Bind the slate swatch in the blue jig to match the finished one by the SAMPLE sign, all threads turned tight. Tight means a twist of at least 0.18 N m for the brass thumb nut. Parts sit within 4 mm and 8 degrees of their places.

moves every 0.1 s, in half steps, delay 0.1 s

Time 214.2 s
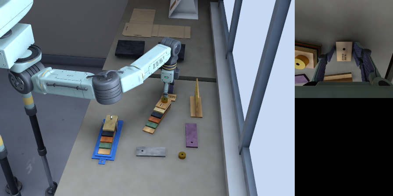C538 R527738561500600500523500597058e470679492

hold
hold
R500500500500500500460
R500500500500500500460
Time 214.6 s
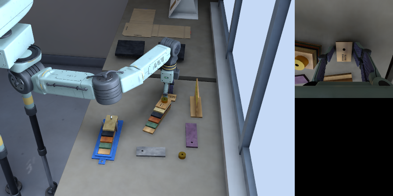C538 R527738561500600500523500597058e470679492

R500500500500500500460
R500500500500500500460
R500500500500500500460
R500500500500500500490
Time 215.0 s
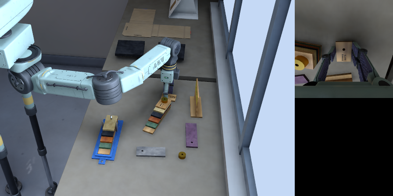C538 R527738561500600500523500597045e470679492

R500498500500500500490
R500490500500500500490
R500478500
R498456499500502500500
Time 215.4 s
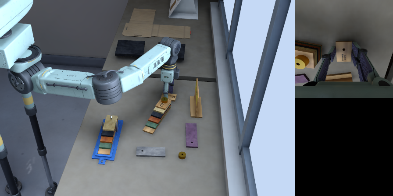C538 R527737561500600500523500597045e470679492

R492436494500506500500
R480424481500514500500
R464426466500526500500
R442442447500540500500
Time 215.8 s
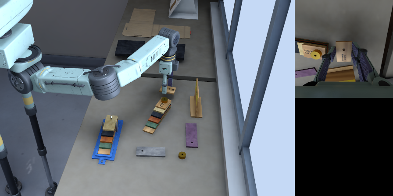C538 R525724559501600500530500595045e468673490

R426462433501552502500
R417482425501558502500
R415494424501560502500
R410500421499564502500
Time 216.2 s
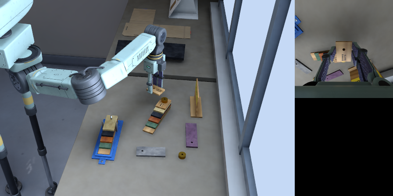C538 R510717546501600500562499579045e457666476

R412502420501564504500
R414500422501562504500
R414502422501562502500
R409500419499562502500
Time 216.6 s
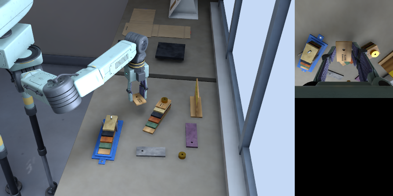C538 R492717530501600500590499544045e439663459

R412502422501560502500
R420504428501558502500
R431510438501550502500
R451514455499536502500
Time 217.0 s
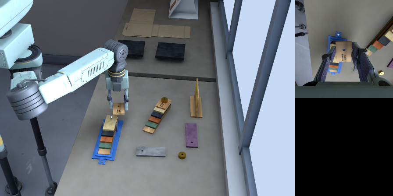C538 R475718515501600500600499505045e416660448

R470516473501522502500
R488514487500510500500
R496510495
hold
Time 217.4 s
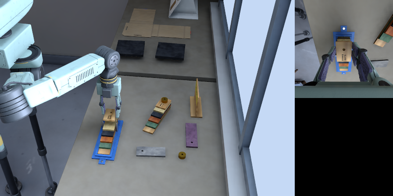C538 R469720509500600500600500490045e406660445

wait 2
R500502500
R500504500
R500508500
R500510500
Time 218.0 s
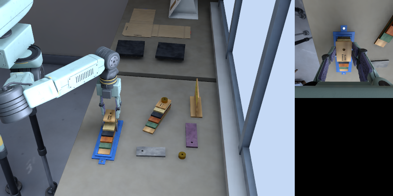C538 R469721509500600500600500491045e406661445

R500512500
R500512500
R500512500
R501512502
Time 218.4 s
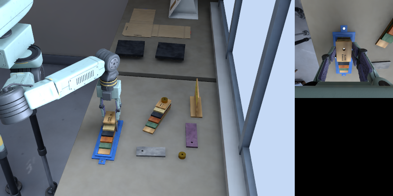C538 R469723509500600500600500491045e406662444

R500512500
R500512500
R500510500
hold
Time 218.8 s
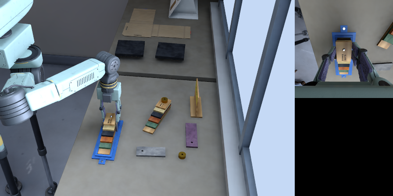C538 R469726509500600500600500491045e406663444

hold
R500502500500500500513
hold
hold
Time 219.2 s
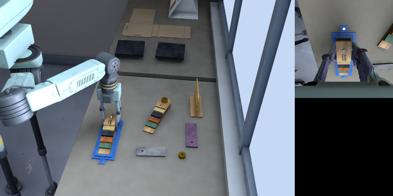C538 R469727510500600500600500491045e407663444

hold
R500498500
R500492500
R502482499
